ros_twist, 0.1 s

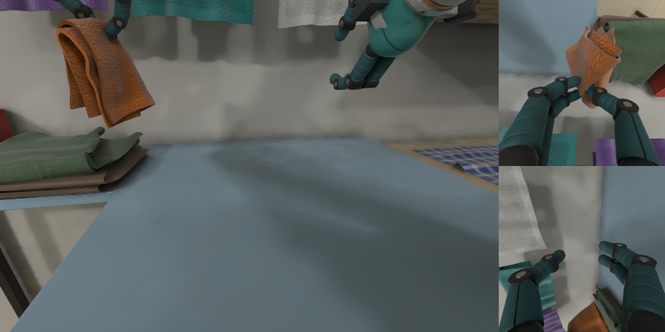R 562 -216 999, 94 -1 -35, -35 -1 -94, 50, tips 0 -34 145, 12 33 146, -12 33 147. L 606 135 1039, 44 -2 -90, 0 100 -2, 3, tips 0 12 144, 12 -9 146, -12 -7 146. Base. Head -8 23. Camera 192 -14 980, 91 -14 -39, -15 -99 0

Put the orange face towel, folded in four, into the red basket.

right_twist: {linear: {x: 0.000, y: 0.000, z: 0.000}, angular: {x: 0.00, y: 0.00, z: 0.00}}
right_gripper: {position: 0.050}
right_thumb: {thumb_x: 0.000, thumb_y: 0.000, thumb_z: 0.000}
right_index: {index_x: 0.000, index_y: 0.000, index_z: 0.000}
right_middle: {middle_x: 0.000, middle_y: 0.000, middle_z: 0.000}
left_twist: {linear: {x: -0.002, y: 0.028, z: 0.009}, angular: {x: 0.02, y: -0.06, z: 0.02}}
left_gripper: {position: 0.000}
left_thumb: {thumb_x: 0.000, thumb_y: 0.000, thumb_z: 0.000}
left_index: {index_x: 0.000, index_y: 0.000, index_z: 0.000}
left_middle: {middle_x: 0.000, middle_y: 0.000, middle_z: 0.000}
cmd_vel: {linear: {x: 0.000, y: 0.000}, angular: {z: 0.00}}
head: {pan: 0.00, tilt: 0.00}
